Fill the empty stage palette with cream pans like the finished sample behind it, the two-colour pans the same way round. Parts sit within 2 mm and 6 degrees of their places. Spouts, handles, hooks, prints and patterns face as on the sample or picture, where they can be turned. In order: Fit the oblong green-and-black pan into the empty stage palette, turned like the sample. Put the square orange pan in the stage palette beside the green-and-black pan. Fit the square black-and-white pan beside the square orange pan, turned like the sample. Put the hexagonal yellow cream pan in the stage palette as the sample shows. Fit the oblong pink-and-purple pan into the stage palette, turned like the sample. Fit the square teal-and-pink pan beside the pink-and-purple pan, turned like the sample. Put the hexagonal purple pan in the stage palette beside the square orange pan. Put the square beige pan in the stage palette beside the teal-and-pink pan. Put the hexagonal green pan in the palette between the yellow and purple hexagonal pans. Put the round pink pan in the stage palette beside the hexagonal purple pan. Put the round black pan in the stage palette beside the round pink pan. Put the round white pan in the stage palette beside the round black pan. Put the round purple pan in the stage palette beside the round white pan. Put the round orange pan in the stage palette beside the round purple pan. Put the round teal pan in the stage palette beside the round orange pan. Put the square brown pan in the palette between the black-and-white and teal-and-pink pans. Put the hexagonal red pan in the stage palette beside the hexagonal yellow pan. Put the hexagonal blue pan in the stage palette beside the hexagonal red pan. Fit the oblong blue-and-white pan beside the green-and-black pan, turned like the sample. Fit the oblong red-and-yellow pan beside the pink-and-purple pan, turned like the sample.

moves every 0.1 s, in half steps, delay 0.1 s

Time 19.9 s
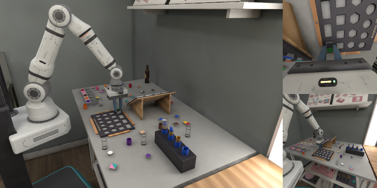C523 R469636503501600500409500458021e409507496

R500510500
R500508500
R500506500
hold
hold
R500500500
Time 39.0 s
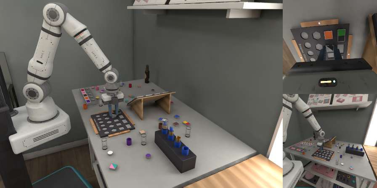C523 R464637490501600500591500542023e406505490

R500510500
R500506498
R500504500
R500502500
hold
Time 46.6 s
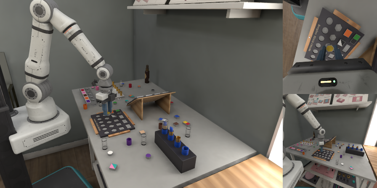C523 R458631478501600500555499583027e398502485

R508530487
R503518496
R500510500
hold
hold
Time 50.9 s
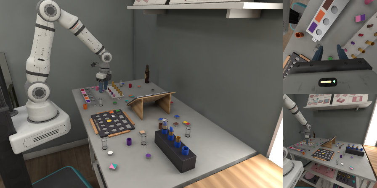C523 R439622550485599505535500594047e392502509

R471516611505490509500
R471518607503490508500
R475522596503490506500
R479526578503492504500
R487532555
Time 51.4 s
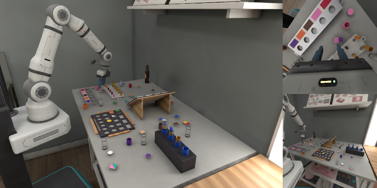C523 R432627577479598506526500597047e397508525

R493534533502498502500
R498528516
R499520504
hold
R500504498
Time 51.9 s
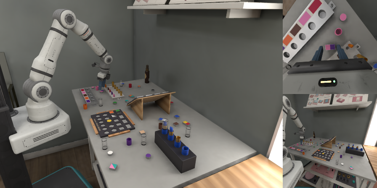C523 R430634584477597506524500597047e400512530

hold
R500500500
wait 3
R500508500
R500518500
R500524500
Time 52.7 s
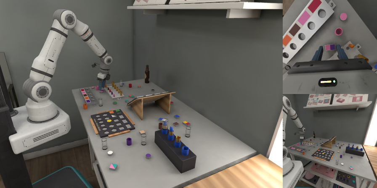C523 R430635584477597506524499597047e400512530

R500522500500500500488
R500514500
R500506500
hold
hold
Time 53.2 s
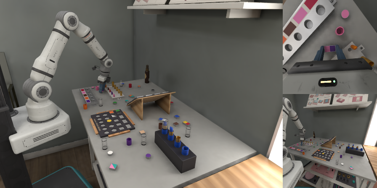C523 R430639584477597506524499597037e402514532

hold
R500488498
R503474492500504500500
R509462479500514500500
R517454466500524500500
R527450447500534500500
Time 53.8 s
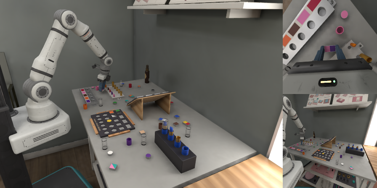C523 R431635582478597507529499596037e400512529

R533450432500544500500
R536456424500552500500
R537462422500554500500
R537470420500554500500
R539476420498552500500
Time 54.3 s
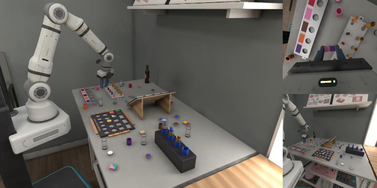C523 R440622562483597517568499573037e394503509

R539480422498552500500
R539484422500554500500
R539488420500554500500
R539492420498552500500
R539496422498552500500
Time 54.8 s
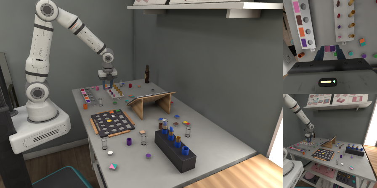C523 R451617541493597524595499533037e390500499

R539498422498554500500
R539500420500554500500
R539502420500554500500
R539504420498552500500
R539508422498552500500
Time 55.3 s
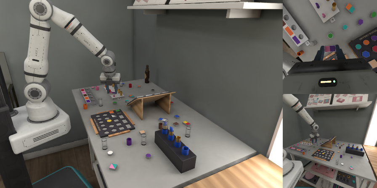C523 R461617520504597525599500484037e389499493

R539510422498554500500
R539514422500554500500
R539516422500554500500
R539520420498554500500
R539524420498552500500
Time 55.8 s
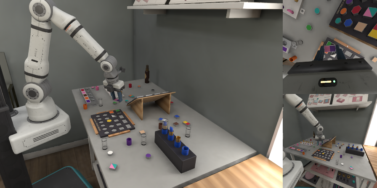C523 R471621499515597520579500439037e395501489

R539530422498552500500
R536536430500548500500
R530540439500542500500
R522540457498530500500
R514538474498518500500
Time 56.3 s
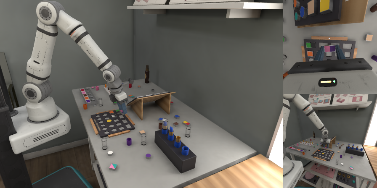C523 R480630481522597512547500412037e406505483

R506528489
R501518496
R500508500
hold
hold
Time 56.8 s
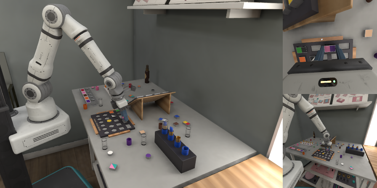C523 R481635479522597510542500409037e409507482

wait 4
R500504500
R500508500
R500510500500502500500
R500510500
R500508500
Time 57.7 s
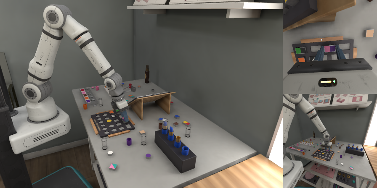C523 R481637479522597510542500409037e411508482

R500506500
R498504500
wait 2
R500502500
R500502500500500500506
hold
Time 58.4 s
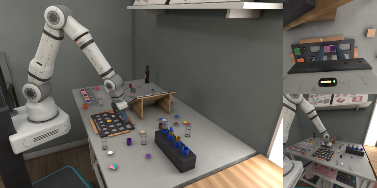C523 R481638479522597510542500409037e411508482

hold
hold
hold
hold
R500484498
R499468492500502500494
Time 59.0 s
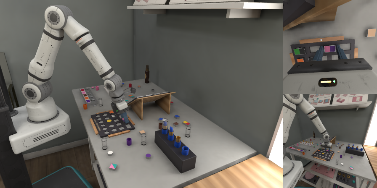C523 R481638479522597510542500409043e411508482

R497458475500506502500
R496460457499510504500
R497462433497516506500
R493464414497520506500
R493470398497524508500
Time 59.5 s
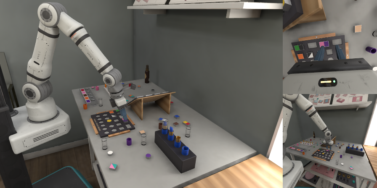C523 R480628468520598507533500406037e404505479

R493478390497526510500
R493484388497528510500
R491490388497528510500
R491496388499526510500
R493500388499526510500
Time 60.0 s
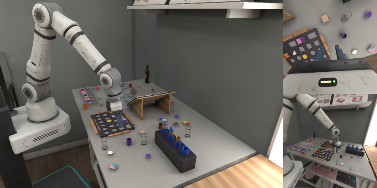C523 R478623439513599501510500400037e405507469

R493506388499528510500
R493508390499528510500
R493512390499526510500
R492516394501526508500
R494522406501524506500
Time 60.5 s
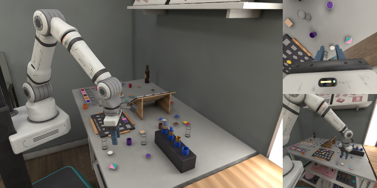C523 R476625410505600499486500401037e412515454

R494526423499518506500
R497530447499512504500
R498532467499508504500
R500528486
R501520496
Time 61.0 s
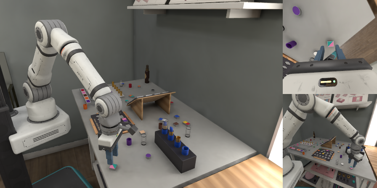C523 R474632394500600500472500404037e417523445

hold
R500504500
hold
hold
hold
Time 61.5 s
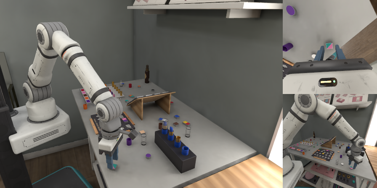C523 R474634394500600499473499404037e417523445

R500508502
R500518502
R502524502
R502522502500500500483
R500516502
hold
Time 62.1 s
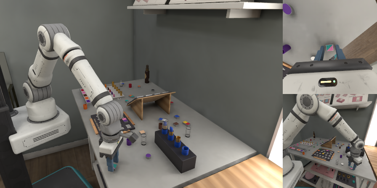C523 R475639394500600499473499404034e419525444

R500502500
hold
hold
R500486502500500500497
R499472508500498500497
R499456526500492498497
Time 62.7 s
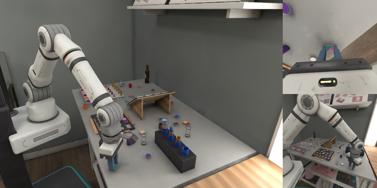C523 R475638395500600499473499404023e418524445

R498450548500486500500
R498446576500480500500
R497448596500476500500
R498456607502472500500
R497468611502470500500
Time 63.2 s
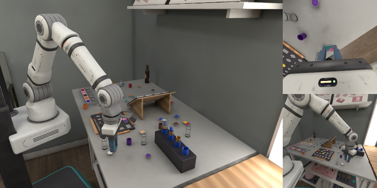C523 R474626410501600499486499401023e412515456

R497482611502470500500
R495490612500470500500
R495498610500470500500
R497506611502470500500
R497516611502470500500
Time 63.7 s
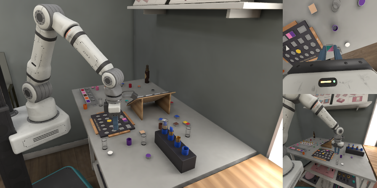C523 R473622442501600499516499401023e405506473

R498524609502470500500
R497532600500474500500
R498538587500478500500
R498542560502484500500
R499540536502490500500
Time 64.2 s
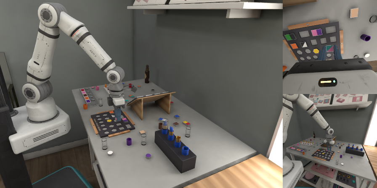C523 R473630468501600499539499408023e408506481

R500532516
R499520506500498500500
R500510500
hold
hold
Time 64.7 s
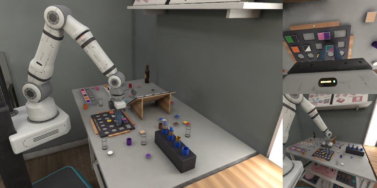C523 R473636471501600500542499409023e411508482

hold
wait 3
R502504500
R502508500
R502510500
R500510500
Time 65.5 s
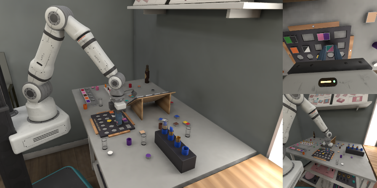C523 R473637471501600500542500409023e413509481

R500508500
R500506500
R500504500
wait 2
R500502500500500500510
R500500500500500500506
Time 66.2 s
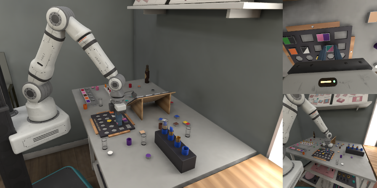C523 R473639471501600500542499409023e414509481

hold
hold
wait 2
R500488500
R498474502
R496464512
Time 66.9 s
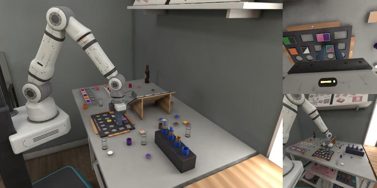C523 R473637471501600500542499409029e412508482

R494460527500498500508
R491458553
R486458577500498500500
R489464597500496500500
R494472608
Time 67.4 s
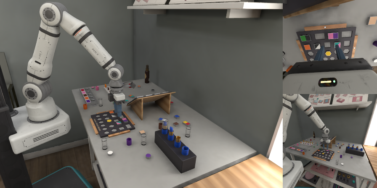C523 R471627484501600499544499410037e402504489

R503480609502496500500
R512486607502496500500
R522492604502496500500
R533498601502496500500
R541502598500496500500
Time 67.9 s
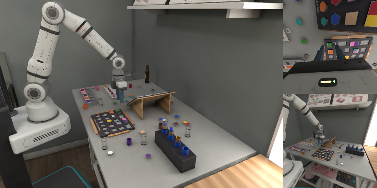C523 R474622512501600500547499412037e404505499

R550506595500496500500
R558512593502496500500
R565516587502496500500
R569522576502496500500
R564526565500496500500
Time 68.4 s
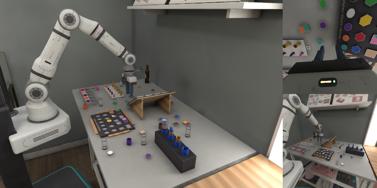C523 R488625536500600500550500413037e419514510

R548534545
R531538526
R515532510502500498500
R506520503
R500510500
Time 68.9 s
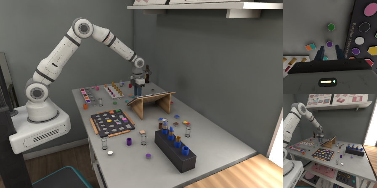C523 R498633545500600500551500414037e427522516

hold
hold
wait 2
R498510500
R498520500
R498524502
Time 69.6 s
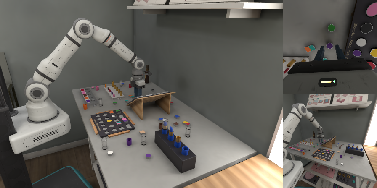C523 R498635545501600500551500414037e427522516

R500522502500500500483
R500514500
R500506498
hold
hold
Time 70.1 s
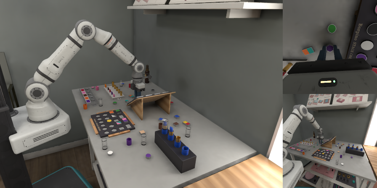C523 R498639545501600500551500414023e429524517

hold
R498488498500500500496
R495472495500498500500
R482456483500496500500
R470450468500492500500
R452448449500488500500
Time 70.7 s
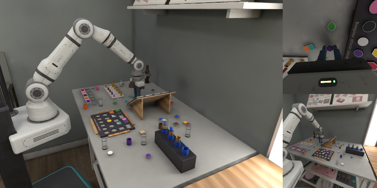C523 R496635543501600500552500415023e426521515

R438450435500484500500
R429458426500482500500
R424470419498480502500
R422484417498480502500
R422496417500480502500
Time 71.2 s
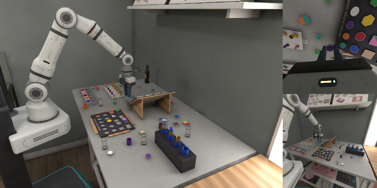C523 R478623524501600500566499425023e406506502

R422506419500480500500
R422514419498480500500
R426520423498482502500
R433526428500484502500
R447532442500486500500
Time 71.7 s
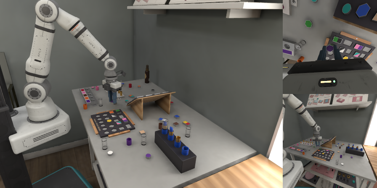C523 R458626503501600500578500437023e393500493

R461534458498490500500
R477534477498494500500
R489530490
R496522497
R500514500
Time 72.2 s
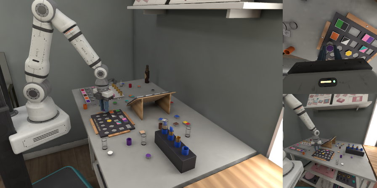C523 R450634496501600500582499442023e395501492

hold
R502502500
hold
hold
hold
hold
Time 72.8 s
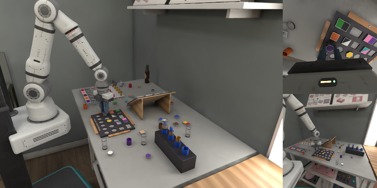C523 R451636496501600500582499442023e396501492

hold
R500502500
R500506500500498500500
R500510500
R500510500
R500510500
R500508500
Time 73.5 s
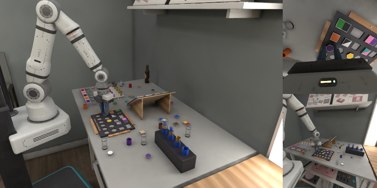C523 R451638496501600500582499443023e398502492

hold
hold
R500500500500500500510
R500500500500500500506
hold
hold
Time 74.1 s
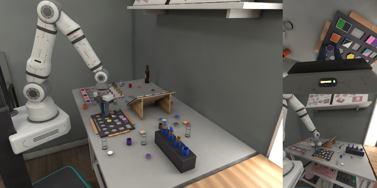C523 R451639496501600500582499443031e399502492

hold
hold
R500486498
R504472497500498500500
R514462488500492500500
R527460477500486502508
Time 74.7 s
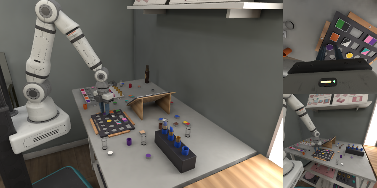C523 R451635495501600500583499444029e395501491

R543460465500476502500
R556462455500470500500
R564468446500466500500
R568476443500462500500
R570484443500460500500
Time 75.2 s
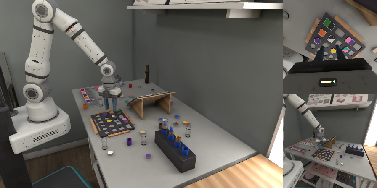C523 R464625484500600500594500466037e399502487

R570490443500462500500
R571496441498462498500
R572500441498462498500
R570506443500460500500
R570510443500460500500
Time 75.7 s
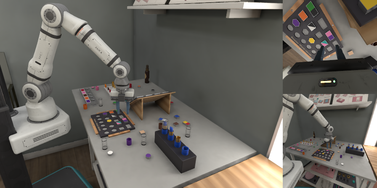C523 R483623469500600500600500501037e412509481

R570514443500462500500
R568516445498464498500
R559520451498468498500
R548524460500472498500
R534528472500482500500
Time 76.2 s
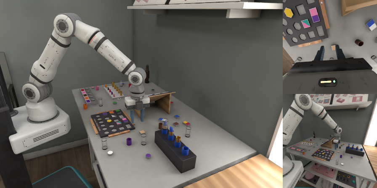C523 R500628455500600500594500533037e426518474

R522530483500490500500
R509526493
R502518498498498498500
R500508500
R500502502500500500500
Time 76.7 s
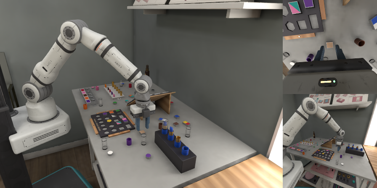C523 R504634451501600500592500540037e430522472

hold
R500500500
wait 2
R498510500
R496518501
R498524502
